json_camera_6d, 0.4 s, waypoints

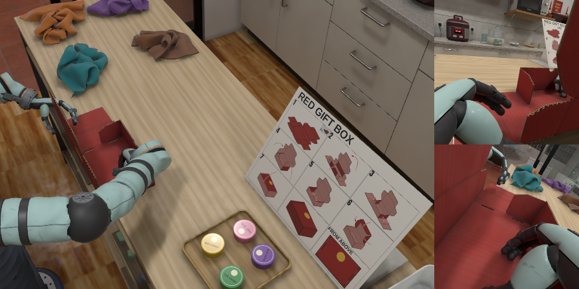R -255 80 1326, -35 67 65, -28 -74 61, 48, tips 14 8 104, 18 69 106, 5 69 105. L -448 -54 1411, 47 88 -4, -86 44 -26, 53, tips 13 -7 104, 18 -72 105, 3 -72 105. Base. Camera 1897, 0 -68 -74
{"right": {"position": [-0.255, 0.080, 1.326], "rotation": [-0.894, -0.032, -0.447, -0.279, -0.739, 0.613], "gripper": 0.048, "thumb": [0.014, 0.008, 0.104], "index": [0.018, 0.069, 0.106], "middle": [0.005, 0.069, 0.105]}, "left": {"position": [-0.448, -0.054, 1.411], "rotation": [0.213, -0.159, -0.964, -0.858, 0.441, -0.262], "gripper": 0.053, "thumb": [0.013, -0.007, 0.104], "index": [0.018, -0.072, 0.105], "middle": [0.003, -0.072, 0.105]}, "base": [0.000, 0.000, 0.000]}

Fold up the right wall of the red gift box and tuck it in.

{"right": {"position": [-0.256, 0.088, 1.333], "rotation": [-0.893, -0.038, -0.449, -0.277, -0.741, 0.612], "gripper": 0.047, "thumb": [0.013, 0.011, 0.105], "index": [0.018, 0.069, 0.106], "middle": [0.004, 0.069, 0.105]}, "left": {"position": [-0.472, -0.025, 1.398], "rotation": [0.261, -0.400, -0.878, -0.575, 0.666, -0.475], "gripper": 0.058, "thumb": [0.013, -0.004, 0.104], "index": [0.018, -0.074, 0.105], "middle": [0.003, -0.075, 0.105]}, "base": [0.000, 0.000, 0.000]}
